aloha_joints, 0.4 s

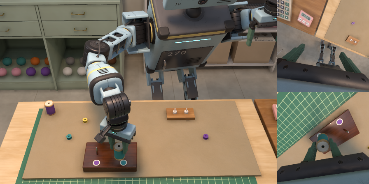R joints 139 41 -110 56 -75 92 -133, 636 -416 126, -1 -1 -100, -57 -82 1, 38. L joints 160 36 -84 93 126 -115 68, 423 181 360, 0 0 -100, 0 -100 0, 110. Torso joints 350. Base. Camera 1319 -475 996, -73 14 -67, 19 98 0
[2.786, 0.624, -1.459, 1.628, 2.198, -2.005, 1.180, 1.00, 2.434, 0.724, -1.917, 0.977, -1.308, 1.607, -2.319, 0.34, 0.350, 0.000, 0.000, 0.000]

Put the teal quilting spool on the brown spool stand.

[2.785, 0.624, -1.459, 1.627, 2.197, -2.005, 1.179, 1.00, 2.484, 0.802, -1.908, 1.181, -1.316, 1.620, -2.195, 0.26, 0.350, 0.000, 0.000, 0.000]
